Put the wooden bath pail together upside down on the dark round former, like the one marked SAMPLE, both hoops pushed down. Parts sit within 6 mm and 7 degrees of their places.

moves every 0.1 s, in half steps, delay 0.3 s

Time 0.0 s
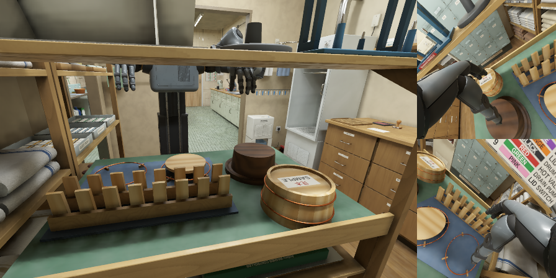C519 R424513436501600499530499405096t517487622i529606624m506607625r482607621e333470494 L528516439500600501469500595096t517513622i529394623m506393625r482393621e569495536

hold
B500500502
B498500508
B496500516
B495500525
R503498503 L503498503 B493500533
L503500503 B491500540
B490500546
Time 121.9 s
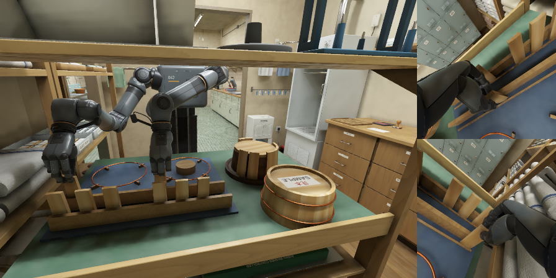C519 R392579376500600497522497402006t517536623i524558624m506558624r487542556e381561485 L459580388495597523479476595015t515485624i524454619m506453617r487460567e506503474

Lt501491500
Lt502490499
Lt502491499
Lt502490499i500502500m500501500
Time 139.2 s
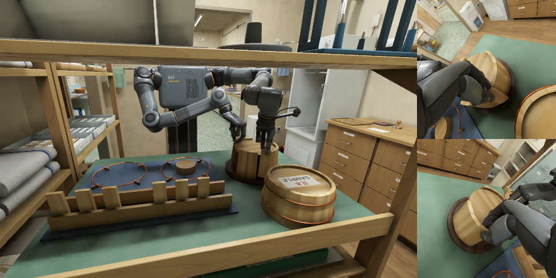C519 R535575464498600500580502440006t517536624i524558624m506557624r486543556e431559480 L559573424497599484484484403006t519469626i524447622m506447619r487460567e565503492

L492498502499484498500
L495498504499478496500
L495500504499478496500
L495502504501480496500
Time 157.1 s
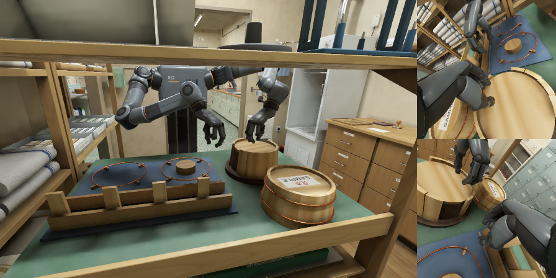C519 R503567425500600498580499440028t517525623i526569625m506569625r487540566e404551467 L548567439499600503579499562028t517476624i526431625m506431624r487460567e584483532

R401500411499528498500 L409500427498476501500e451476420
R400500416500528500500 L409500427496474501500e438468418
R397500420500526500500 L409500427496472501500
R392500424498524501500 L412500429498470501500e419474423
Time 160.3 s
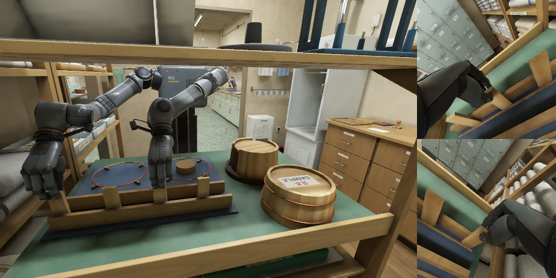C519 R397578356500600497521497402008t517532624i524557625m506556625r487540566e375540469 L463578369501600496479504598009t517466624i525442625m506440624r487460567e498513476

R500482500i500494498m500494497 L500478500t502485496i499507498m500504498r500500497
R502460501i499492498m500493497r500500497 L503456503t502483494i499508497m500506497e537468490
R510442506500496500500t501514496i499492497r500500497 L514436513500508500500t502484495i499509497r500500497e576454481
R520434513500494500500 L522422521500518500500m500506497r500500497
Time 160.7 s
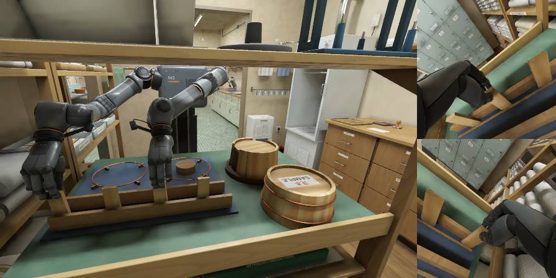C519 R397578356500600497521497402006t517534623i524557624m506556624r487540564e375540469 L463577369501600496479504598007t517466623i524443625m506441624r487460566e498513476

R540446526500490500500r500500497 L543426536499522502500r500500497
R563470539500488500500 L561446556501524502500r500500497
R580490549502486501500e491512513 L574458571502524501500
R592496556502482499500r500501498 L582460579502526501500r500499497
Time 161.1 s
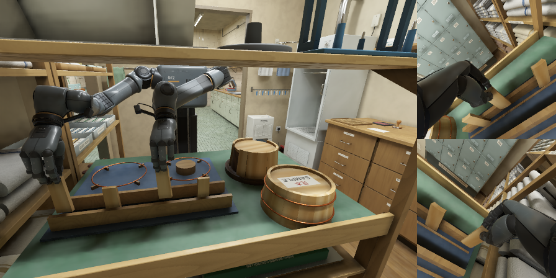C519 R400566357500600496524496403006t517534623i524556624m506555624r487540561e373537468 L466563372501600495487505599006t517464623i524443625m506442624r487460562e512503473

R598498562500480500500 L589458583502528501500e632452563
R601500564500476500500 L595460588502528499500e620456575
R601500564502474499500r500501499 L595460590502526499500r500499498e609460586
R601500564502472499500 L593464588504526501500e597466596
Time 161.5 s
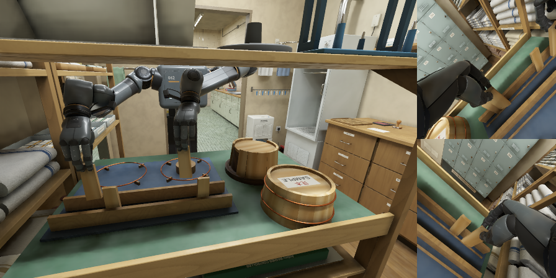C519 R417563368500600497535497406006t517534623i524556624m506555624r487541558e372539471 L483554387500600495505506600006t517464623i524443625m506442624r487459559e542491479

R601500564502470499500 L593468588504524501500e584472601
R600500562501468498500 L595474588502522499500e573478608
R600498562499466498500 L597478589502522499500
R600500562500462500500 L598484591504522499500
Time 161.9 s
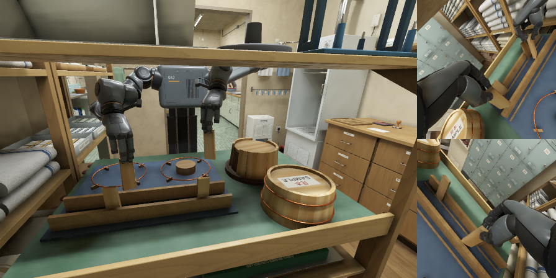C519 R439563382500600497553497415006t517534623i524556624m506555624r487542557e373543472 L502545406498600495525505597006t517464623i524443625m506442624r487458557e566483497

R600500562500460500500 L598490591504520499500
R598500562502460499500 L598498591504518499500
R600498562502458499500 L597502589502518501500
R600500562500454500500 L598502591502518501500
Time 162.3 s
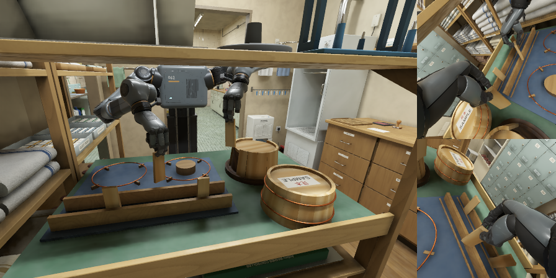C519 R461563395501600497573497432006t517534623i524556624m506555624r487542557e379545470 L523541425498600495540505592006t517465623i524443625m506442624r486458556e580480522

R600500562499452498500 L600502591504516499500
R598498562501452498500 L600500591504514499500
R598498560502450499500 L598502591502514499500
R595500559500448500500 L595508590502512501500
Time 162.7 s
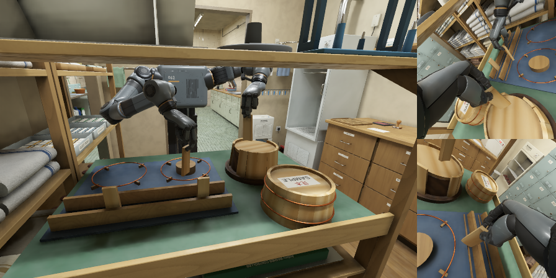C519 R480563407502600498590498456006t517534623i524556624m506555624r487542557e388545466 L541541442497600495550505587006t517465623i524443625m506442624r486458556e585481548

R595500557499446498500 L589526583504512501500e481516567
R592500556499446498500 L569564562502510501500e491516534
R589504552500448500500 L544598538502510501500e501508504
R579514545500450500500 L519610516502508499500
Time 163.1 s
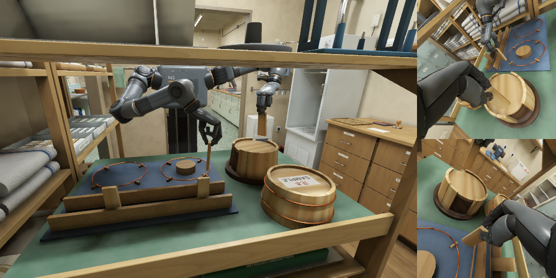C519 R504563422503600499600497497006t517534623i524556624m506555624r487542557e402543462 L564542464497600496559505581006t517465623i524443625m506442624r486458556e581482570

R564526536499456498500 L505600503
R540532524499470498500 L500576500502502499500
R520530513500484500500 L498548501
R505516505 L496520501
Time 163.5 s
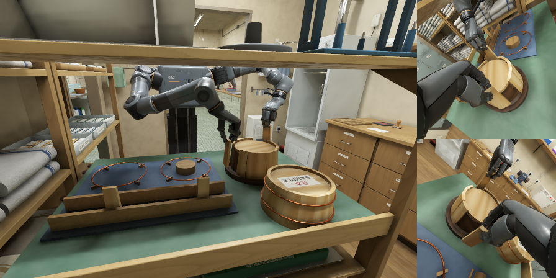C519 R523565432503600500593497535006t517534623i524556624m506555624r487542557e420537459 L572562471497600497564505577006t517465623i524443625m506442624r486458556e581484572

L498504501499500498500
hold
hold
hold
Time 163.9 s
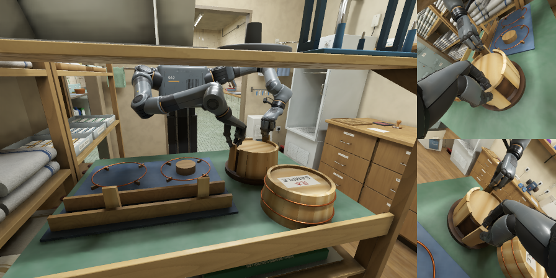C519 R527571435503600501589497545006t517534623i524556624m506555624r487542557e427537461 L572571471497600498565504576006t517465623i524443625m506442624r486458556e583484567

R506506507499500502500 L494506493503496503500
R514514513 L489514489505492505500
R516516514497498503500 L486516487505492503500
R515514510497498505500 L488514487502494501500
R514510506499498502500 L493512489501498502500
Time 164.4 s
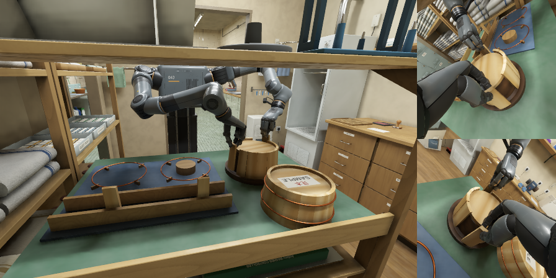C519 R527571435503600500589497545006t517534623i524556624m506555624r487542557e427537461 L572571471497600498564504576006t517465623i524443625m506442624r486458556e583484566

R512510505500496500500 L498510492500502500500
R507508502 L496508495
R504506501 L496506495
hold
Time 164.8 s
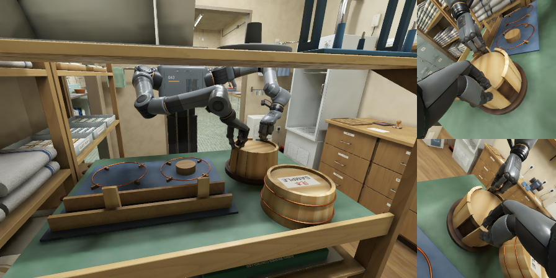C519 R530574438500600499589501547006t517534623i524556624m506555624r487542557e431536462 L569574468494600501560503580006t517465623i524443625m506442624r486458556e584484562

hold
R500502500t501512497i500495499m500495498r500501499 L500502500t502489497i499507498m500504499
Rt500504499i500498499m500498499r500501500 Lt501496499i500502499m500501499
Rt500499500i500501500m500501500r500499500 Lt500501500i500499500m500499500
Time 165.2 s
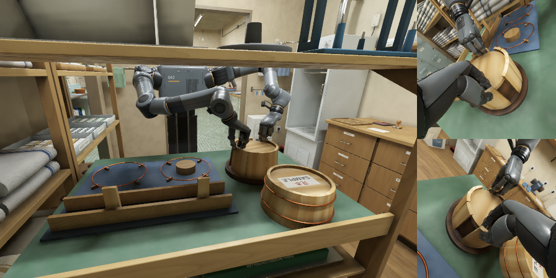C519 R532575438500600499588501548006t517534623i524556624m506555624r487542557e432536462 L569576467495600501561502579006t517465623i524443625m506442624r486458556e584484560

Rt500499500i500502500m500501500r500499501 Lt500501500i500498500
Rt500499500i500503500m500502500 Lt500501500i500497500m500498500
R500496500t500498499i500503500m500503500 L500496500t500502500i500497500m500497500
R499476498500502500500t500495499i501508500m500508500r500500501 L499478498t500505499i501492500m500493500r500501502
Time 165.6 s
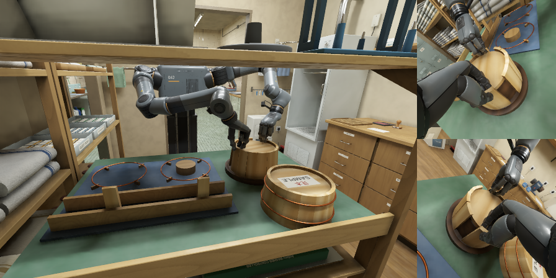C519 R532575438500600499588501548008t517532624i524556624m506556624r487542557e432536462 L569576467495600501561503579008t516467624i524443625m506441624r486458556e584484560

R493456491500506500500t500492500i501511501m500512500r500499505 L495460491500498500500t500508500i501489500m500491501r500501505
R472458460500522500500t500495500r500498506 L486456463500490500500i501491500m500494501r500502506
R448470425500540500500r500499506 L473464426500482500500r500501506
R431486399502550499500r500500505 L463482396500478500500i500499500m500499500r500501505
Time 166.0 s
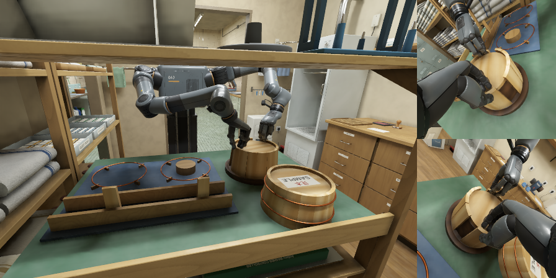C519 R532572437500600499588501547016t517528623i525561624m506561624r487542558e432536462 L569573467495600501561502579016t516470623i525438625m506436624r487458557e584484561

R425496388501552498500 L458494379498474499500r500500504
R422500384499552498500 L455498373498474499500e500498394
R422498389500554500500 L454496378498474499500e490494389
R417496394500554500500 L451496381496474499500e482500391
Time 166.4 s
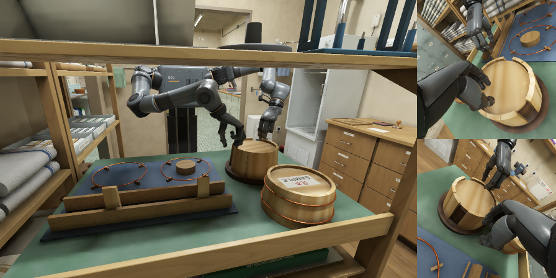C519 R520567421500600499598500518028t517525623i526569625m506569624r487540565e423535459 L563567450495600501550502587028t516475624i526431625m506431625r487460565e585483553

R412496398498554499500 L445498382496474499500e472502392
R404500402498554499500 L438500387498474499500e464510394
R397500406500554500500 L430498389497474497500e459520397
R393500413500554500500 L421500395497472497500e452526401
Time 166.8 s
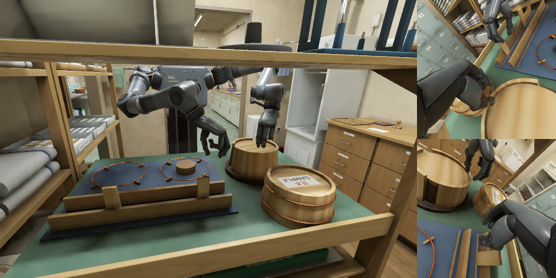C519 R502566397500600500598499478028t517525623i526569625m506570624r487540566e413535457 L553566423495600499532503595028t516475624i526431625m506431625r487460566e584483529

R389500423498554499500 L416500399498472499500e440524402
R385502428498554499500 L409502405498474499500e428524406
R381502435498554501500 L403502411497474497500e420526414
R377502438498554501500 L399504414497474497500e407528418
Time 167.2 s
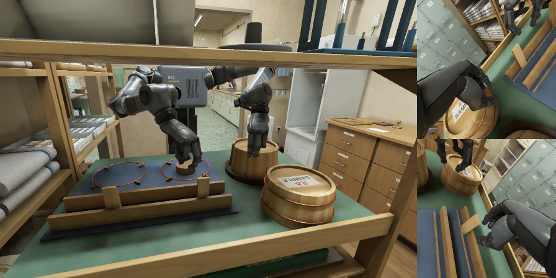C519 R480566377501600499581499441028t517525623i526569625m506570624r487540566e404535458 L537566400497600498513502599028t516475624i526431625m506431625r487460566e575486507

R380500442498552501500 L400504418497474497500e393532422
R388502446498550501500 L406502424497476497500e389532435
R399502451498544501500 L417502434498478499500
R423502461498534501500 L438502447498484499500
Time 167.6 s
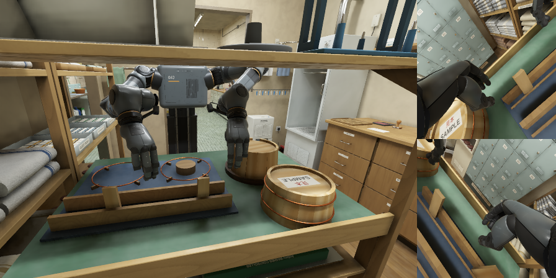C519 R454567363501600498551498414028t517525623i526569625m506570624r487540566e394536459 L516567381499600497494503600028t516475624i526431625m506431625r487460566e557492487

R448500471498522501500 L460504461498488499500
R475500486 L482502480
R495498497501502502500
R502498501
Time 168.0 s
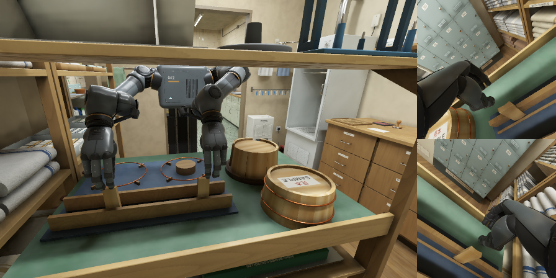C519 R434567353501600497524497403028t517525623i526569625m506570624r487540566e391535460 L500567367500600496480504598028t516475624i526431625m506431625r487460566e534499476

hold
hold
hold
B496500500
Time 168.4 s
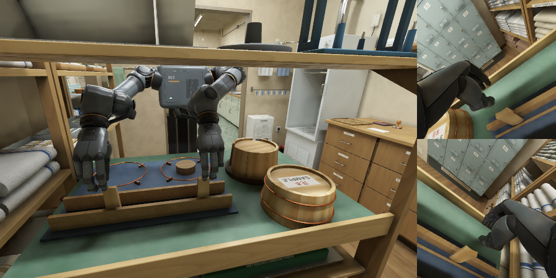C519 R432567352500600497521497402028t517525623i526569625m506570624r487540566e391534459 L499567366501600495479505598028t516475624i526431625m506431625r487460566e529501474

B485500500
B473500500
B470500499
B479500499
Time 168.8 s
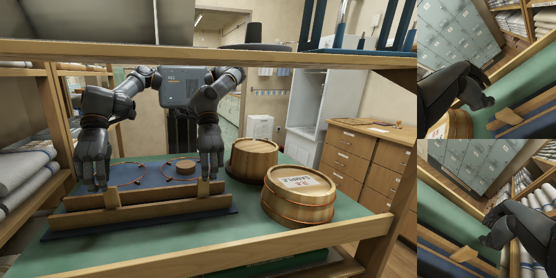C519 R432568353500600498521498402028t517525623i526569625m506570624r487540566e391534460 L499568367501600496479504598028t516475624i526431625m506431625r487460566e529501475

hold
hold
hold
hold
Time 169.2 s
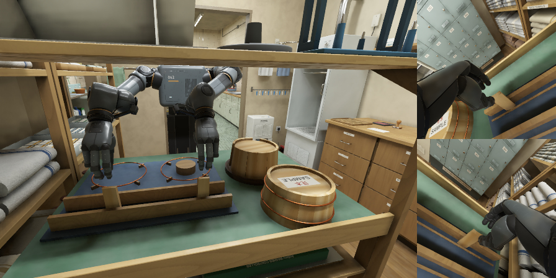C519 R429565366500600496521496402028t517525623i526569625m506570624r487540566e388534470 L496565379501600494479506598028t516475624i526431625m506431625r487460566e527501485

hold
hold
hold
hold
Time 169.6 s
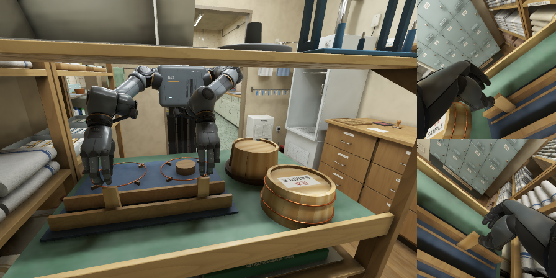C519 R430568362500600498521498402028t517525623i526569625m506570624r487540566e389534470 L497568376501600496479504598028t516475624i526431625m506431625r487460566e526501485

hold
Le504508501
Re502500499 L499496502e509526502
Le509540504
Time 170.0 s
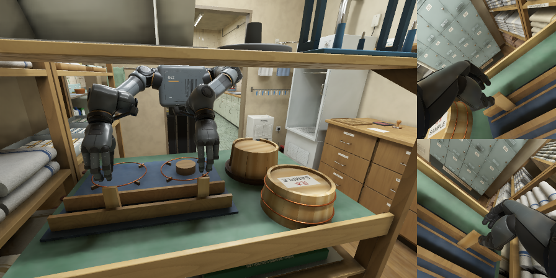C519 R430567363500600497521497402028t517525623i526569625m506570624r487540566e389534470 L496567377501600495479505598028t516475624i526431625m506431625r487460566e526501486

Le507546504
L499502498e504548507
Le497546505
Le493544506
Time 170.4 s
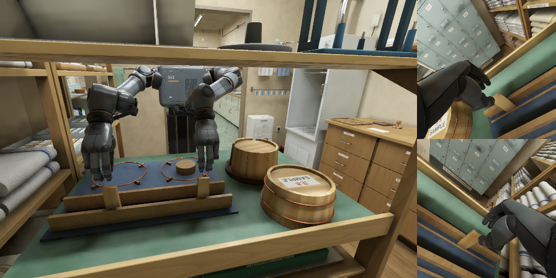C519 R430567363500600497521497402028t517525623i526569625m506570624r487540566e389534470 L496567377501600495479505598028t516475624i526431625m506431625r487460566e528506486

R501498502 L501498502e492542508
Le488540508
Le482540509
Le475540509
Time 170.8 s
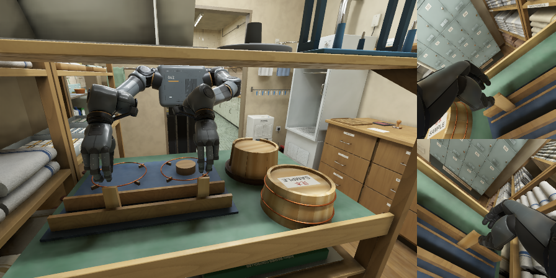C519 R430567363500600497521497402028t517525623i526569625m506570624r487540566e389534470 L496567377501600496479504598028t516475624i526431625m506431625r487460566e527516487

L500500500e479530508
hold
hold
hold
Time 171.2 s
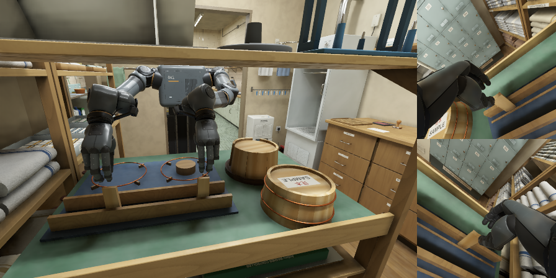C519 R430567363500600497521497402028t517525623i526569625m506570624r487540566e389534470 L496567377500600496479504598028t516475624i526431625m506431625r487460566e523524488

hold
R500504500 L500504500
R498522499 L500522500
R499538498498500501500 L500538500
R499530498 L502530499502500499500
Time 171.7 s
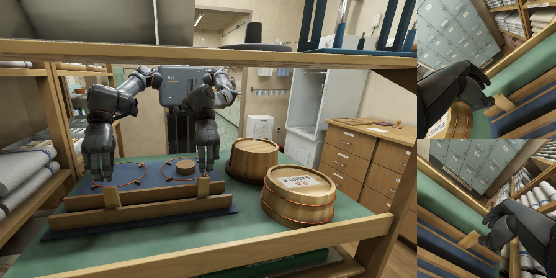C519 R430567363500600497521497402028t517525623i526569625m506570624r487540566e389534470 L496567377501600496479505598028t516475624i526431625m506431625r487460566e522526488

L500512500
hold
hold
hold
